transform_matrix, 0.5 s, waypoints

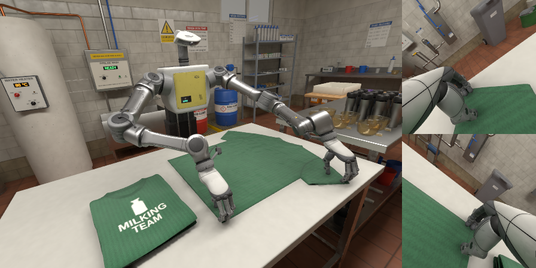R 766 -242 837, 0 0 -100, 100 2 0, 40, tips 14 23 134, 25 79 135, 6 79 135, -11 79 131. L 880 255 839, 0 0 -100, -100 -2 0, 40, tips 14 -22 134, 25 -79 136, 6 -79 135, -11 -79 131. Base. Camera 1156 -512 1308, -82 44 -37, 50 86 -7
right matrix: -0.015 1.000 0.002 0.766 1.000 0.015 -0.003 -0.242 -0.003 0.002 -1.000 0.837; gripper: 0.040; thumb: 0.014 0.023 0.134; index: 0.025 0.079 0.135; middle: 0.006 0.079 0.135; ring: -0.011 0.079 0.131
left matrix: 0.016 -1.000 0.001 0.880 -1.000 -0.016 0.002 0.255 -0.002 -0.001 -1.000 0.839; gripper: 0.040; thumb: 0.014 -0.022 0.134; index: 0.025 -0.079 0.136; middle: 0.006 -0.079 0.135; ring: -0.011 -0.079 0.131
base: 0.000 0.000 0.000

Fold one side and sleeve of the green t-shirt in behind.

right matrix: -0.015 1.000 0.002 0.766 1.000 0.015 -0.004 -0.242 -0.004 0.002 -1.000 0.835; gripper: 0.031; thumb: 0.014 0.030 0.133; index: 0.025 0.075 0.135; middle: 0.006 0.077 0.135; ring: -0.011 0.074 0.131
left matrix: 0.016 -1.000 0.000 0.880 -1.000 -0.016 0.001 0.255 -0.001 0.000 -1.000 0.837; ring: -0.011 -0.080 0.131
